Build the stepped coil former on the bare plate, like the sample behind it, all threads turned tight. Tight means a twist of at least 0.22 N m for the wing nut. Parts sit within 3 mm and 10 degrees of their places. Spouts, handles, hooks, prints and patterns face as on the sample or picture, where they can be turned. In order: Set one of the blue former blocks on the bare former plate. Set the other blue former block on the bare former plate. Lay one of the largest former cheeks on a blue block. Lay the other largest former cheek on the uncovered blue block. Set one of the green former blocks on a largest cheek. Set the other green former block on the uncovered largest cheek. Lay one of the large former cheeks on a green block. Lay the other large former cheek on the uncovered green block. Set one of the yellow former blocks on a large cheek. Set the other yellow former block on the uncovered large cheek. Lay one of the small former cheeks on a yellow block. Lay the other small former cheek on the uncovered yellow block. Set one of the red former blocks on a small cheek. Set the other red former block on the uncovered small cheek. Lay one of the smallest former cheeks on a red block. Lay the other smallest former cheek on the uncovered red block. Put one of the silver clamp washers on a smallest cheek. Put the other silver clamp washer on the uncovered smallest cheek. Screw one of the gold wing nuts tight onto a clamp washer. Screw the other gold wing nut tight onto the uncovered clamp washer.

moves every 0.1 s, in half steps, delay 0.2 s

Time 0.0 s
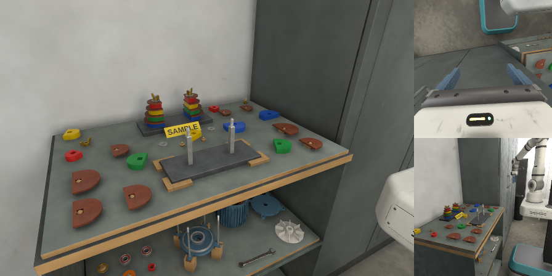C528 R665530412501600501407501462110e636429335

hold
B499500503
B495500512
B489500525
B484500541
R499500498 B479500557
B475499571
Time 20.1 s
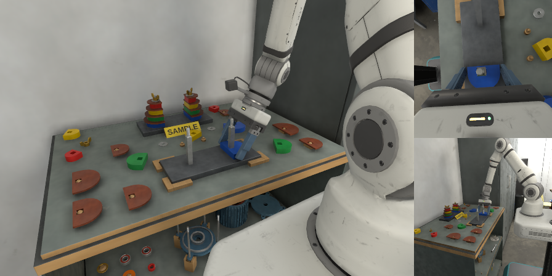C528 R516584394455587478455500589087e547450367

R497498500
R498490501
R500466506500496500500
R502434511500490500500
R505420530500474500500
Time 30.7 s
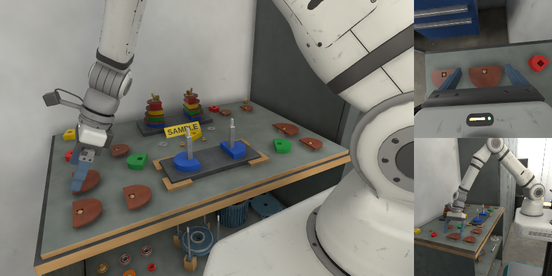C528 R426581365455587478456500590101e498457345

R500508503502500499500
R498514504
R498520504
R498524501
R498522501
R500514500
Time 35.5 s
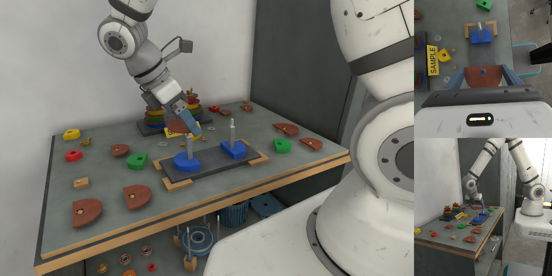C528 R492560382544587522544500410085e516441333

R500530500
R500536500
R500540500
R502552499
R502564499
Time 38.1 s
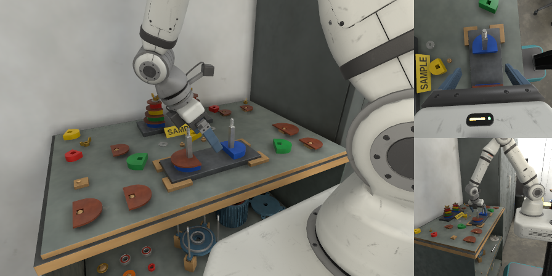C528 R508572393544587522545500411102e519444344

R610502579
R610508579
R609512578
R605518576
R599522573502502499500
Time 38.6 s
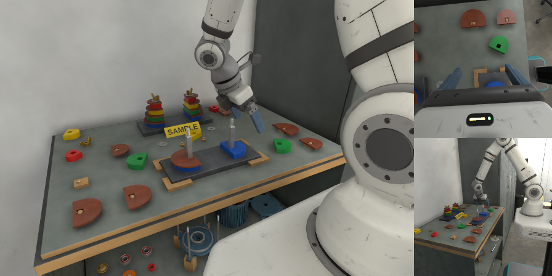C528 R534571412544587522545500411102e531444353

R587526565
R572528554
R552528539
R532526525
R516520513
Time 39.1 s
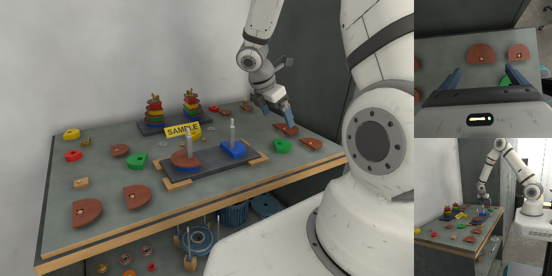C528 R559577429545587522544500410102e543450366

R505510506
R501504502
R500502500
hold
hold
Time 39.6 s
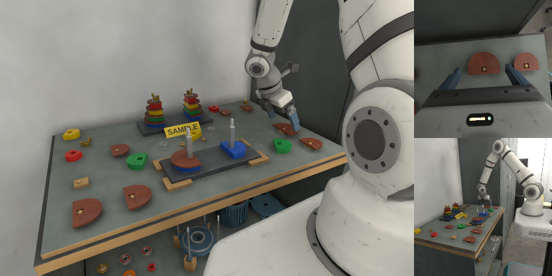C528 R564581433545587522544500410102e545453371

hold
R502502499
R502506499500500503500
R502514499
R502520499
R502524499
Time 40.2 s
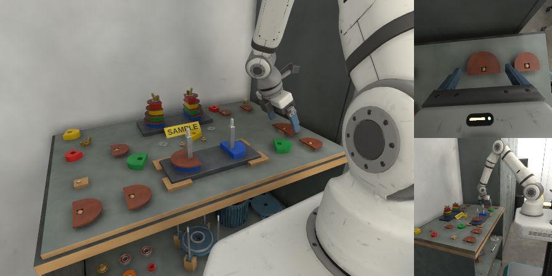C528 R564583433544587522544500410102e545454371

R500522500
R500514500
R500506500
hold
hold
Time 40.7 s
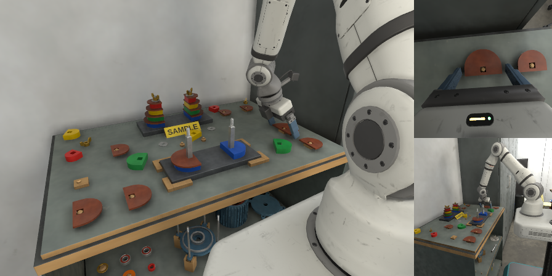C528 R564587433544587522544500410102e545456374

hold
R500500500500500500473
hold
hold
hold
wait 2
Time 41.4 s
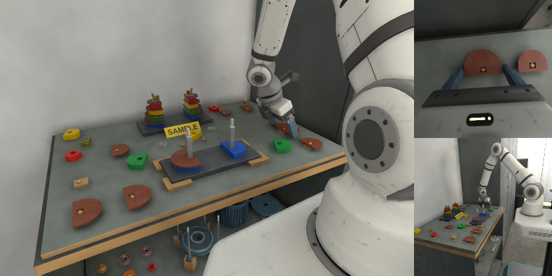C528 R564588433544587522544500410086e545457374

R499494498
R497486497
R487468488
R468444475
R449424459
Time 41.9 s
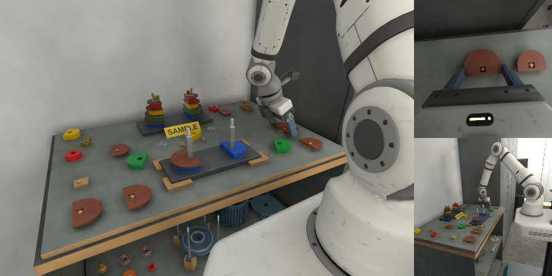C528 R564586432544587522544500410085e544454372

R435416445
R424416436499500498500
R419420430
R415426428
R413432427
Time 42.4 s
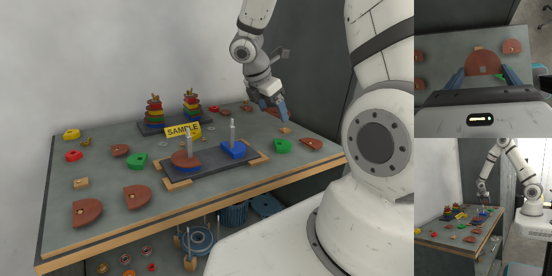C528 R548566419544587522544500410085e539441350

R411446426
R413462427
R423488434
R440518449
R461538467
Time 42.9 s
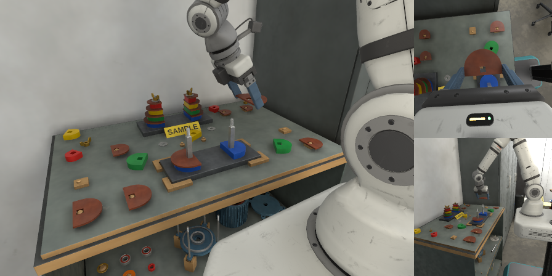C528 R525552400544587522545500410085e535435334

R480540486
R493528495500500500500
R499514498
R500506500
hold
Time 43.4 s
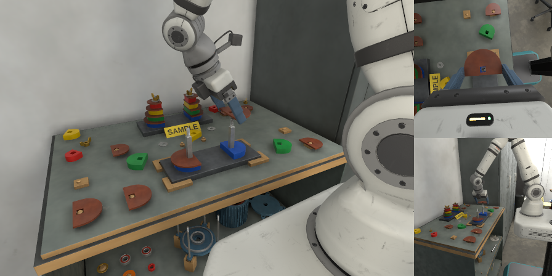C528 R517559394545587522544500410085e529437337

hold
hold
R502504499
R503510500
R501520502
R500530500
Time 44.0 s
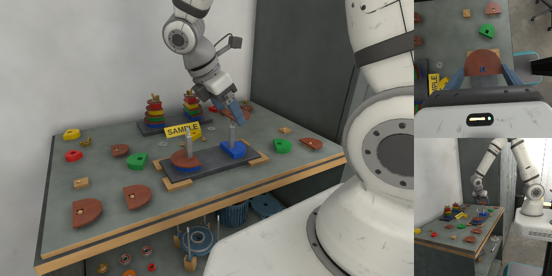C528 R517560394544587522544500410085e528438337

R500536500
R500540500
R502552499
R502564499
R500562500
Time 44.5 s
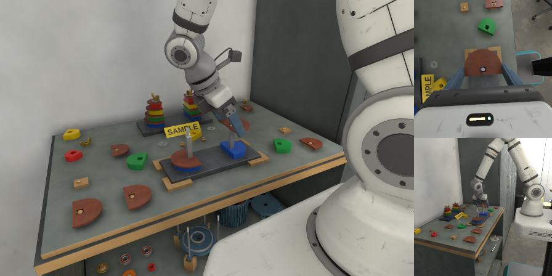C528 R518569395545587522544500410085e523442344

R500550500
R500532500
R500516500
hold
hold
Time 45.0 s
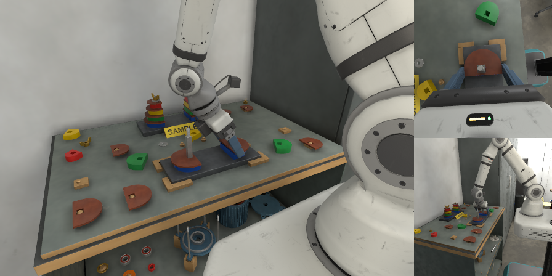C528 R517582395544587522544500410085e517448351

R502502499500500500513
hold
hold
R500500500
R500496500
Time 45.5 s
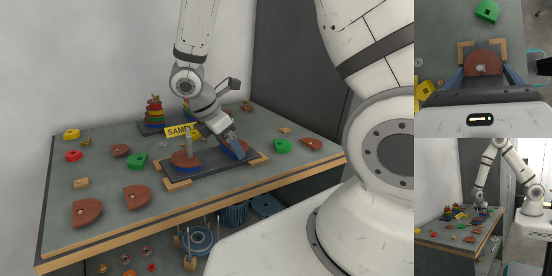C528 R518583395544587522544500410098e517448351

R501488502500502500500
R518474506500508500500
R541456515500518500500
R569454522500530500500
R593462531500538500500
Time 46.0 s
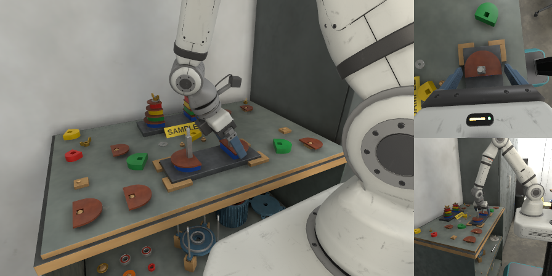C528 R519580395545587521542500409098e519447350

R602480536500542500500
R601498535500544500500
R587516528500538497500
R568530524500530497500
R546536516502520499500
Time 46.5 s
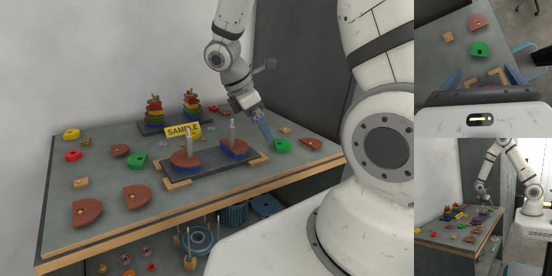C528 R545573403549587503506500400098e535445357

R525534508500510500500
R510526502
R501514502
R500504500
hold
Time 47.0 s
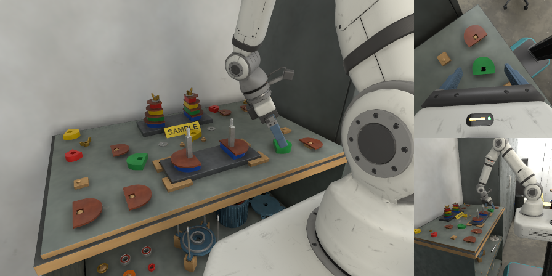C528 R553581406549587496493500400098e537450365

hold
hold
R500504500500500500478
R502508499
R502516499
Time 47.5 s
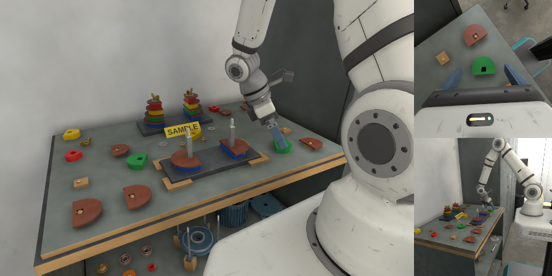C528 R553582406549587497493500400098e537450365

R500522497
R500524497
R500520500
R500514500
hold
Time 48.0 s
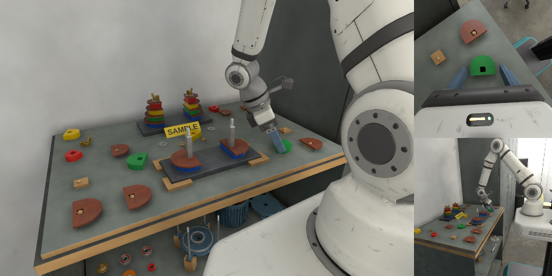C528 R553587406549587496493500400076e536453369

R500502500
hold
hold
hold
R500498500502502499473
hold
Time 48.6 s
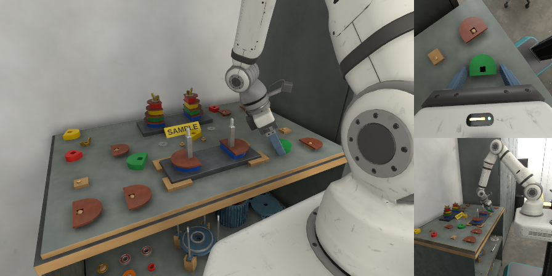C528 R553588406549587497493500400076e535454369

R500500500500500500500
hold
hold
hold
R500494500
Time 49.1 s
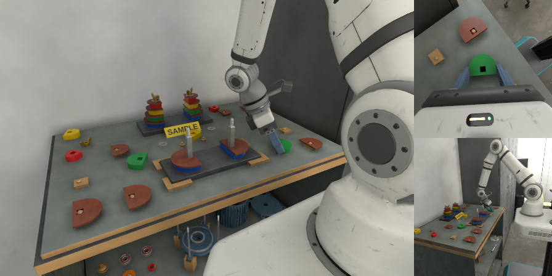C528 R553588406550587497493500400059e535454369

R499486498
R488464495500494500500
R468436490500486500500
R442414481500476500500
R423406474500468500500
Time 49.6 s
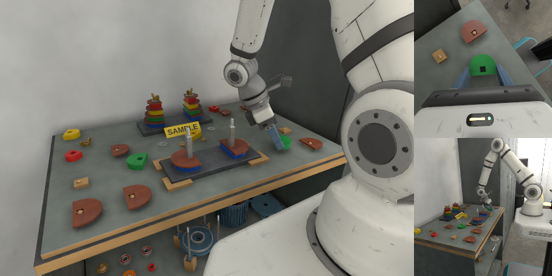C528 R550580405550587499498500400059e535449363

R410410469500462500500
R406420467498460501500
R410438472498462501500
R421458475499466498500
R438480480499474498500
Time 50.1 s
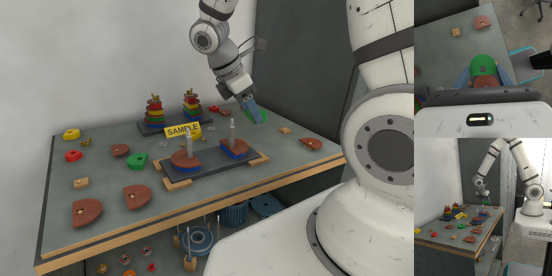C528 R527558397547587516531501405059e533437339

R457500487498482501500
R476510494498490501500
R490510498
hold
hold
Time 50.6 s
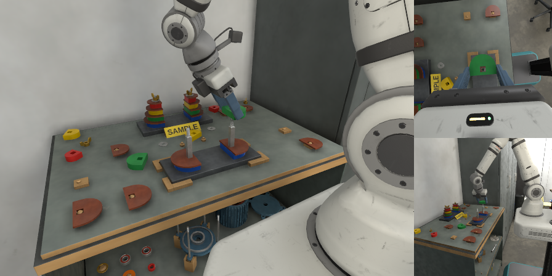C528 R517557394545587522544500410059e530437336

hold
R500500500
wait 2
R503504500
R503510500
R502520499
R500528500
